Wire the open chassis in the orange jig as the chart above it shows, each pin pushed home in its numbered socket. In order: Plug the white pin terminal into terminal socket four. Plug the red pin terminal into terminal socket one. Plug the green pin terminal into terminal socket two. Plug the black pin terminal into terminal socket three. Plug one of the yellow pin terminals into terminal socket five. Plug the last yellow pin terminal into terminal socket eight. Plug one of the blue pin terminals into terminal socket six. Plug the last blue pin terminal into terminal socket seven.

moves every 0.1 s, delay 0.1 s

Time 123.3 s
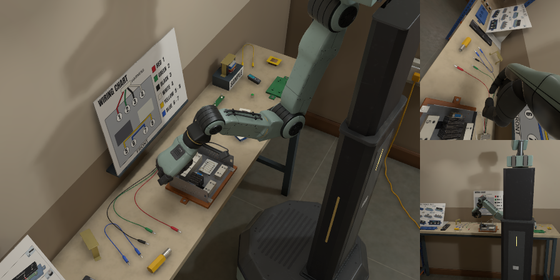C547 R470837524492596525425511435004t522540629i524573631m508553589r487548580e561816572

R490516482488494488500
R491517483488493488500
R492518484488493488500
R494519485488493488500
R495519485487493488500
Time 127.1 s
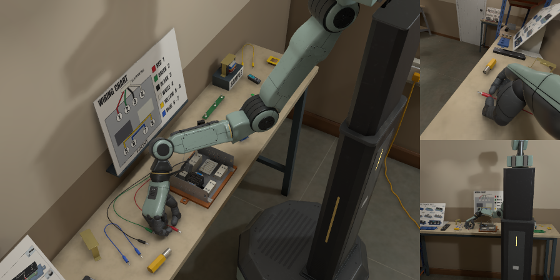C547 R470868499536591478447500415000t523542628i525569631m508553589r487548580e541808571

Rt499503500i500495500
Rt499503500i500495500
Rt499499501i500499500
Rt500501499i500498498r500500499
Rt500503498i501497497m500500497r500500497
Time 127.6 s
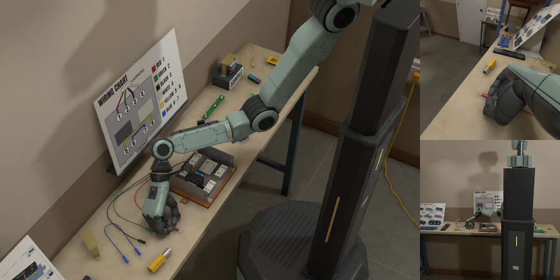C547 R470868499536591478447500415000t523543629i525565631m508553589r487548580e541808571

Ri501497498m500500496r500500496
Rt500504499i501497499
Ri500496499m500500496r500500496
R500501500t500505498i500495498m500500496
Rm500500496r500500497
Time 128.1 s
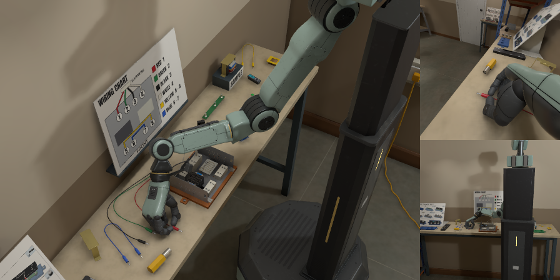C547 R470868499536591478447500415000t523543628i525565631m508553584r487548574e541808571

Rt500506498i501494497m500500496r500501497
hold
Rm500500496r500501497
R500497500
R500491500m500501497r500501498
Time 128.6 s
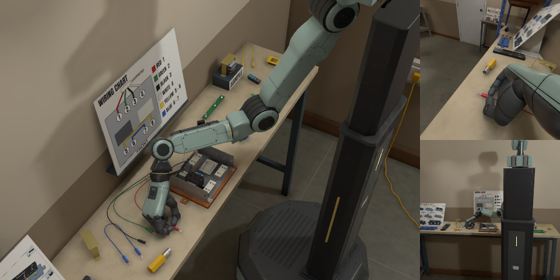C547 R470868499536591478447500415000t523544629i525565631m508553578r487549570e542808571

R500484501500499501500i501495497r500501498
R500477502499497503500t501503498i501497498r499502499
R500475504498495506500i501498499m500500502r500501501
R501477507498493510500m500499503r500500502
R501480509498491512500t500504498i500497498
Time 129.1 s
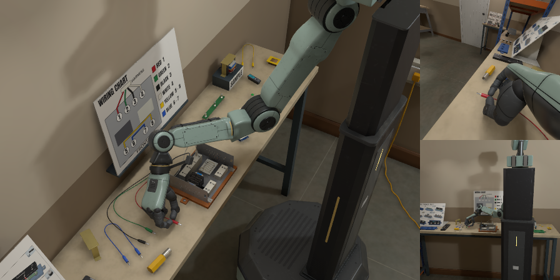C547 R470857501530593478452495412000t523543629i525565631m508554577r486551569e544810572

R501481510497490513500i500496498m500500501
R501483511497490514500t500505498m500501498r500500499
R501485511497490514500t501506497i501495497r500501498
R501485511497489514500
R502485512497490514500m500500499
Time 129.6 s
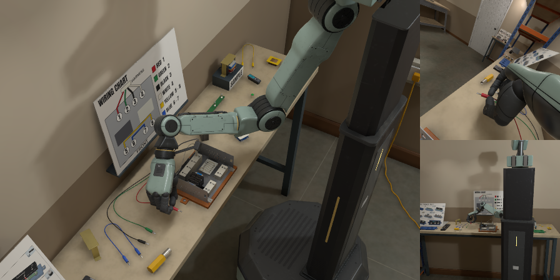C547 R470847506508597477473480406000t522544629i525565631m508554577r487551569e549813576

R503484513497491515500m500500499
R504484514497491515500r500500499
R504484515497491515500
R504485516496491515500
R504485517496491515500
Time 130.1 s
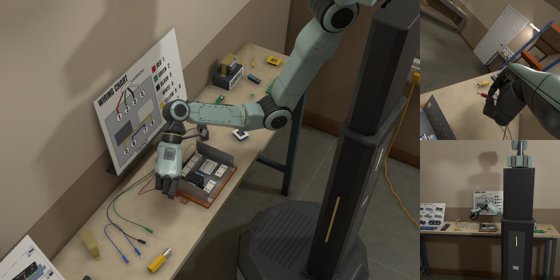C547 R471837515482593469500469405000t523544629i525565631m508554576r487552567e556816581

R506485518496491515500
R506486520496492515500
R507488521497492514500
R507490520497491514500
R506492520497490515500
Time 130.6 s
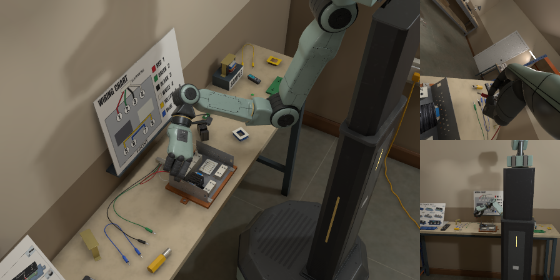C547 R473830524463584460522466409000t523544629i525565631m508554576r487552567e564818586

R505495519498490515500
R504498519498491515500
R503499518498491515500
R503500517498490514500
R503502516498490514500
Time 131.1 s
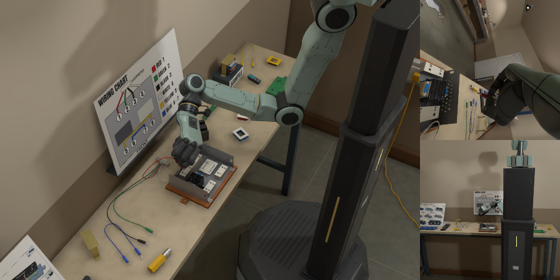C547 R475827534449568448548473417000t523544629i525565631m508554576r487552567e568819589

R503503516498491515500
R502504515498491515500i501496498
R502504515498491515500t501504498i501497499r500500501
R502506513498492513500i500498499m500500501
R502508511498494511500t501503498m500499503r500499503
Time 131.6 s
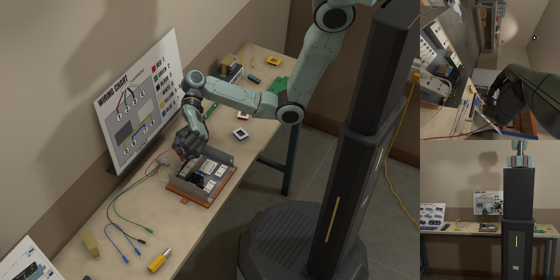C547 R476828542442550436568486428000t523544629i525565631m508554576r487552568e570820591

R502511508498495509500
R501514506499496507500m500499503r500499503
R501512504499498504500
R500506502
hold
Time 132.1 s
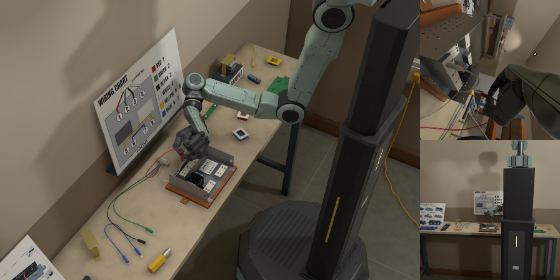C547 R477834546441539430574494433000t523544628i525565631m508553580r487550571e571820592

hold
hold
hold
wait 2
R500508499501499501500
R500515499502499503500
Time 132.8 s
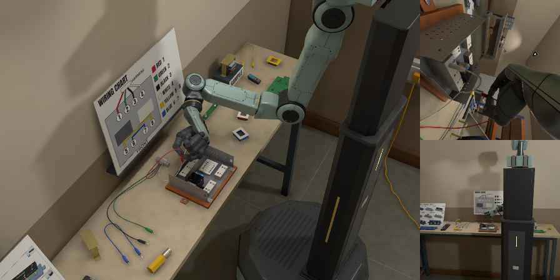C547 R477835545441540430575495434000t523544628i525565631m508553580r487550571e570820592

R501518499502499503500
R501518500501499502500
R500514500
R500510501
R500508500t500503499i501497499m500500501
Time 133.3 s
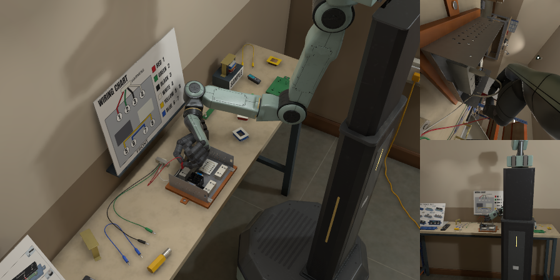C547 R477843545440539430576498435000t523544628i525565631m508553580r487550571e571820591

R500506500
R500506500
R500505500
R500503500
hold
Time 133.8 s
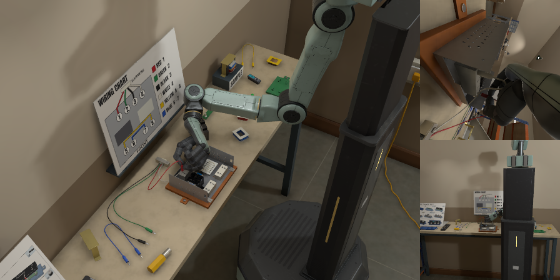C547 R477846545440539430576498435000t522543629i525565631m508553581r487550571e571820591

Rt500504498i500496498m500500499
Rt500505498i500495498m500501498r500500499
Ri501495497m500501497r500501498
Rm500501497r500501497
Rt501506498
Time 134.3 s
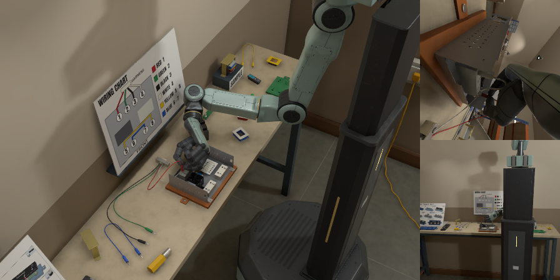C547 R477846545440539430576498435000t522543629i525565631m508554578r487551569e571820591

Rt501506497i501494497m500500498
Rt501507497r500500499
hold
Rt501508496i501492496
R500502500t501510495i501490494
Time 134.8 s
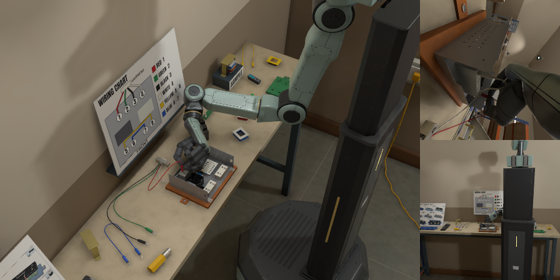C547 R477846545440539430576498435000t522544629i525565631m509554576r487551568e571820591

R500503500i502490494
R499504500t502511495
R499505500
R500505500
hold
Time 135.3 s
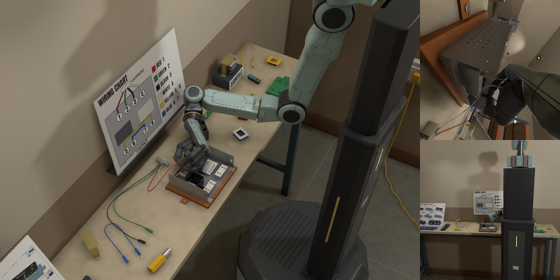C547 R477847545440539430576498435000t521544629i526565631m509554576r487551568e571820591

hold
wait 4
R500501500t503510495i501490494
R500500500t502505497i500496496m500499505r500499504
R500499500t501500499i499503499m500498509r500497509
R500499500500500500500t501498500i498506500m499500508r500499509
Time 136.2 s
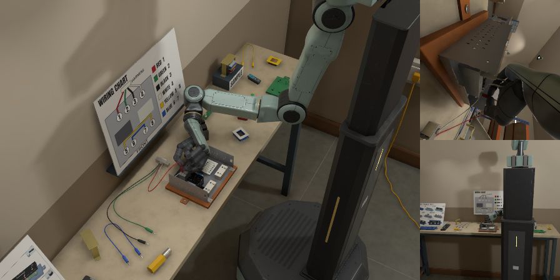C547 R477847545440539430576498435000t521544629i525566631m509552581r487550572e571820591

R500499500t501497500i499506500m499500508r500499507
R500498499i499504500m500501506r500500504
R499496499499501499500m500500503
R499495500499501498500m500500502
R499494500499501498500
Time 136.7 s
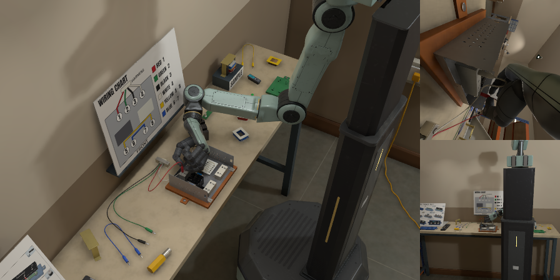C547 R477845545441540430575496434002t522541628i524571630m508552589r487549579e571820592

R499494500499501498500
R499496500499501499500t500501500
hold
hold
Rt500501500i500498500
Rt500505500i501495500
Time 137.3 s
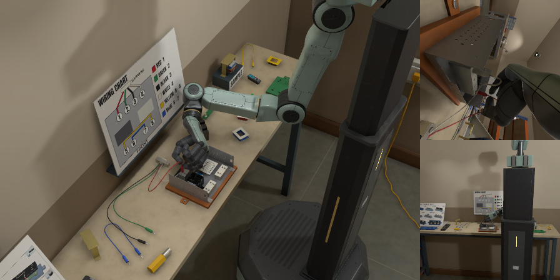C547 R476844545440540430574494433001t522542629i524571631m508552590r487549579e571820592

hold
Ri501495500
Rt500503500i500495500
Rt500503500
Rt500504500i500496499
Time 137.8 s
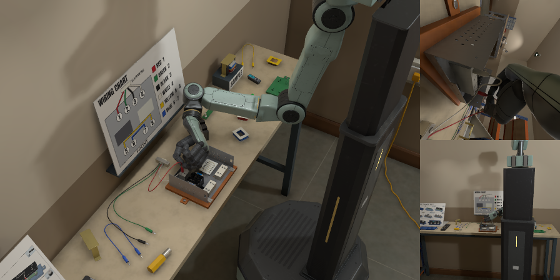C547 R476844545440540430574494433000t522547629i525564631m508552590r487549579e571820592

R500502500t500504500i501495499
R500505500t500505499
R500506500t500503498i501496498
R500508500t502510494i502490494m500500497r500500497
R500509500t503515491i503485491m500499496
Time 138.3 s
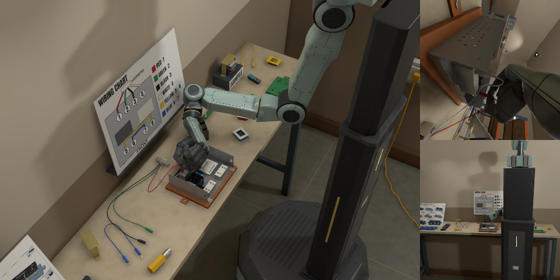C547 R476845545440539430574495433000t520548630i525564632m508552589r487549579e571820592

R500510499t504516490i503484490r500500496
R500511500m500500496r500500497
R500510500m500500496r500500497
R500510500m500500496r500500497
R500511500m500500496r500501497
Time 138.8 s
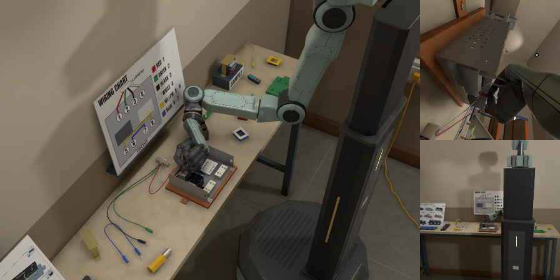C547 R476847545440539430574495433000t520549629i525563631m508552582r487549573e570820592

R500511500m500500496r500501497
Rm500500496r500501497
hold
Rt505515491m500501498r500501497
R500510500i503485490
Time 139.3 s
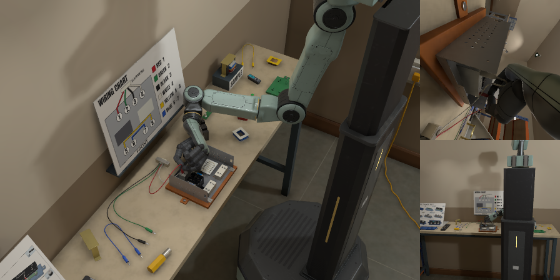C547 R476847545440539430574495433000t520549629i525564631m508552577r487550569e570820592

R500505500t504510494i502490493m500501502r500500501
R500501500500500500500t503499498i500501497m500500508r500499506
R500500500t502492500i499508499m500500511
R500499500t503491501i499509500m500500508r500499507
R501494500t502491501i499509501m500500506r500499506
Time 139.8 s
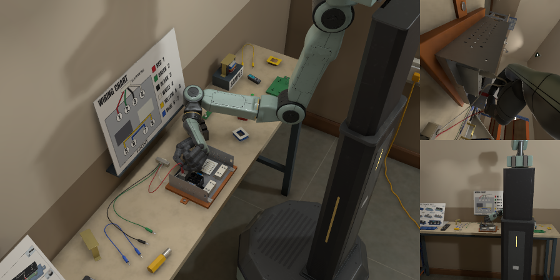C547 R476847545440540430574495433000t522543628i524570630m508552587r487550574e571820592

R502488501t501494501i499503501m500500502r500499505
R503481502t500499500m500500502
R502475502500501498500i500499500
R499478499501504494500r500500501
R497485494502507491500
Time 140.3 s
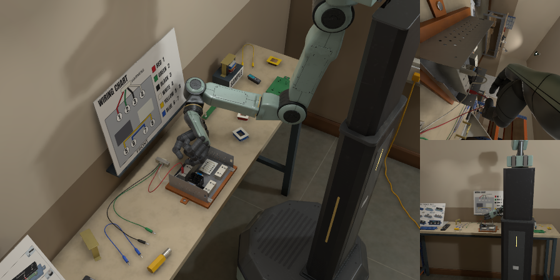C547 R477837546440543432572492431005t523539629i524573631m508552590r487549579e571820591

R494489489503508488500t500501500
R492491486502510486500
R491493484502511485500
R492495483501511485500
R491495481500511486500
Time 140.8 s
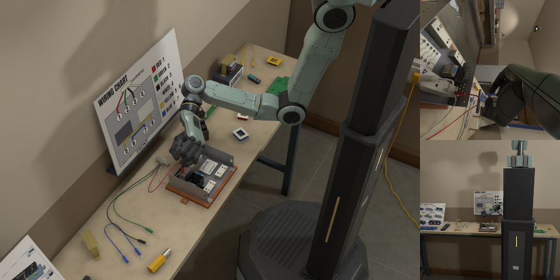C547 R473833538443562446554478418004t523540629i524573631m508552590r487549580e569820590

R491497480500512486500
R491498479501512486500
R491499477501512486500
R490501475500512486500
R490504473500512486500
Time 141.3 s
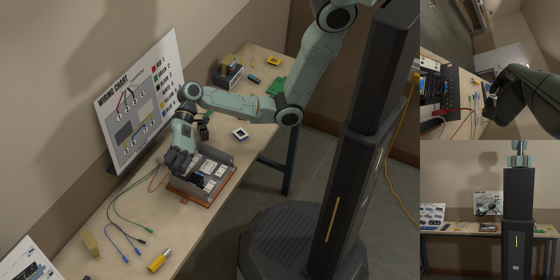C547 R468833527452577459526468409004t523540629i524573631m508552590r487549580e565819586

R490507472501511486500
R490510472502511486500
R490512473502512486500
R489514474502512486500
R489516477502511486500
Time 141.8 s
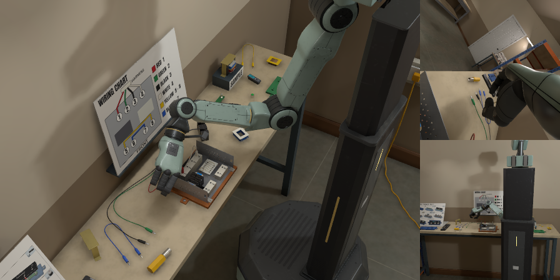C547 R462839512467590471496468405004t523540629i524573631m508552590r487549580e558816580

R488517480501511485500
R487517483501511485500
R487515486501511486500
R488514489501511486500
R487513492500511485500
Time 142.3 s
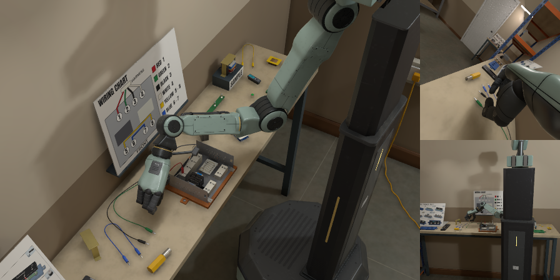C547 R456848503490597478468475409004t523540629i524573631m508552590r487549580e548812574

R487511495499511486500
R486510497499512486500
R487510498500512486500
R487510499499511486500
R488510500499511486500
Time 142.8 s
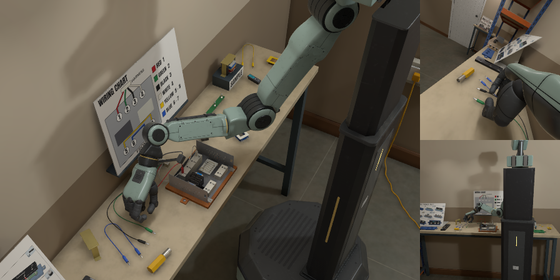C547 R450854501513596476443487419004t523540629i524573631m508552590r487549580e537805571

R488509501499512487500
R490510502499511489500
R493511502499509491500
R496513501499506493500
R498514500499504495500
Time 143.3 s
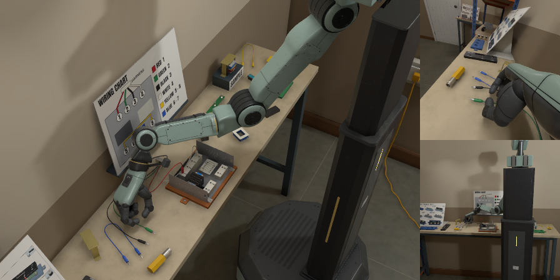C547 R446860501528591470428499430004t523540629i524573631m508552590r487549580e530800569

R500509500500502498500
hold
hold
hold
hold
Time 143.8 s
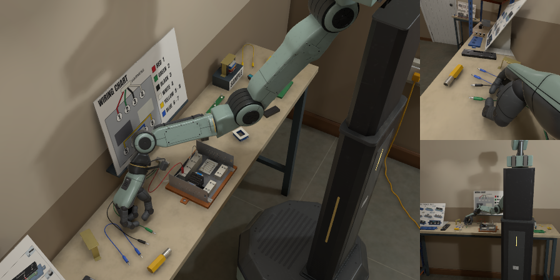C547 R446862501529591469427500432004t523540629i524573631m508552590r487549580e529800569

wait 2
R503502498t500497500i500503500
R506505496500501500500
R507506495
R506505495
R505504496
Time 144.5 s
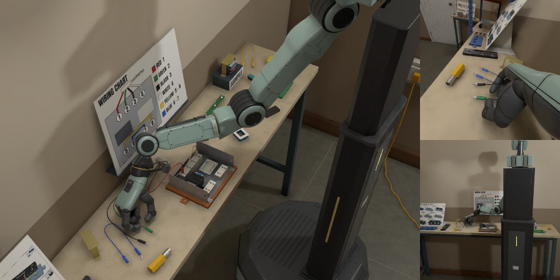C547 R448865500529591469426500432008t523537629i524576631m508552590r487549580e531801569

R506505496
R504505497
R502505499
R500504500
R500504500
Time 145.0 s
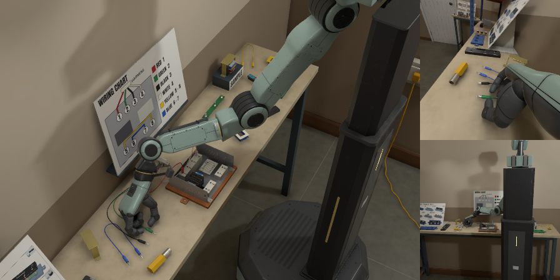C547 R450867498529591469426500432008t522537629i524576631m508552590r487549580e532802568

hold
R500502501
Rt499500500
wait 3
Ri500498500
R500502500t499504500i500495500
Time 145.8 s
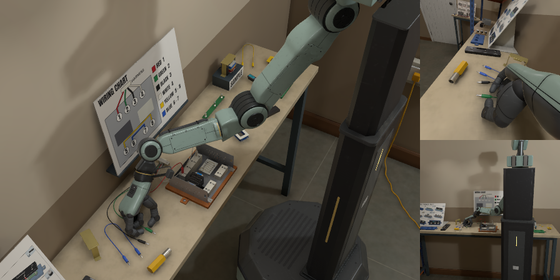C547 R450868498529591469426500432008t523537628i524576630m508552590r487549580e532802568

hold
Ri500495500
Ri501495500
Rt500502500i501495500
R500503500i501495500
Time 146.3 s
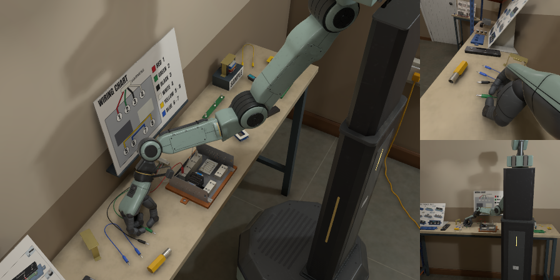C547 R450868498529591469426500432000t523541628i525568630m508552590r487549580e532802568

Rt499503501i500495500
Rt499503501
R501502500t499500500i499500500
Rt500502499i501498498m500500498r500500498
Ri501497498m500499496r500500496
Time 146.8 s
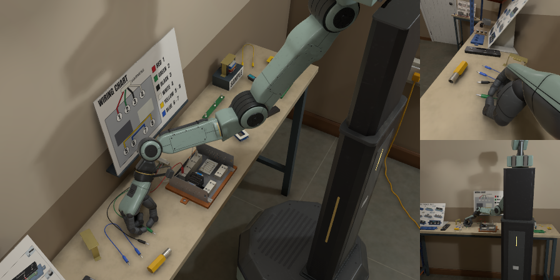C547 R450868498528591469426500432000t523543628i525565631m508552590r487549580e532802568

Rt500503499i501496498
Rm500500496r500500496
Rm500500496r500500497
Rt500504499m500500496r500500497
Rt500505498i501495498m500500496r500500497
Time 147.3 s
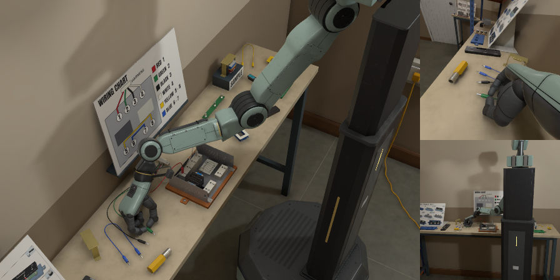C547 R450868498529591469426500432000t523543628i525564630m508552583r487549574e532802568

hold
Rt500506498m500500496r500501497
R500499500
R500495500
R500489500t500504498m500501498r500501498
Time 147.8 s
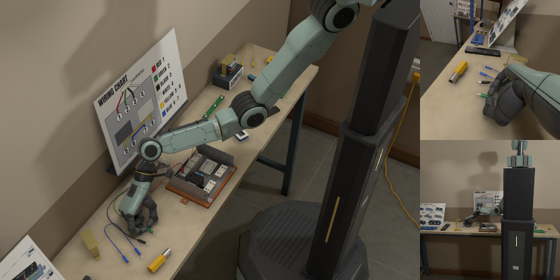C547 R450867498529591469426500432000t523543628i526565631m508552578r487550570e532802568

R502482502500499502500t500502499i500497499
R503477504500496505500m500501500r500501500
R505478506500493508500m500500502
R506482508500491511500t500503498i500497498
R508486510500490512500t500504498m500500501
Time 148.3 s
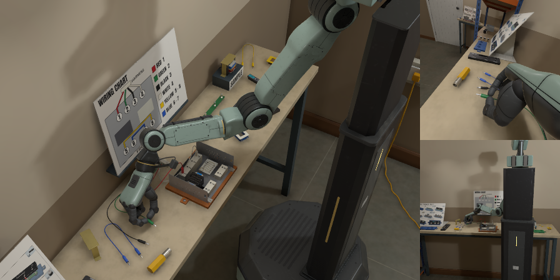C547 R451856501520594472433492426000t522543628i525564631m508553578r487551569e538806571

R508487512500489513500t501505498i501496498m500501499r500500499
R508487513500489514500i501495497m500501498
R509487513500489514500t501506497m500501498r500501498
R510488513501490514500
R510487513501490514500t501507497i501494497m500500499
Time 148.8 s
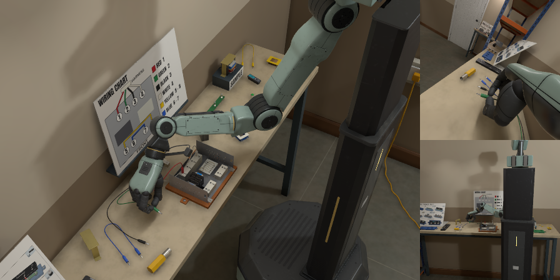C547 R455849508498597475454477414000t523543628i525564631m508554577r487552568e547812576

R510486513500489514500
R510486514500489514500
R510485516500490514500
R511483517500490514500
R512483517499489513500
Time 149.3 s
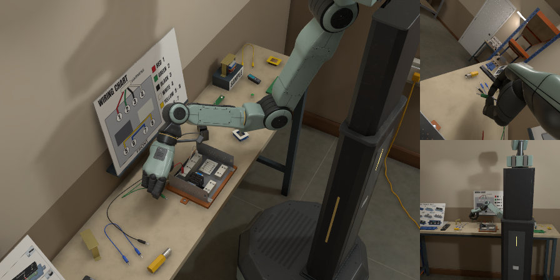C547 R460840516476593473480468408000t523543629i525564631m508554576r487552567e556816581

R512483518499489513500
R511484520499490514500
R512485521499490514500
R512487521500489513500
R512489521500489513500
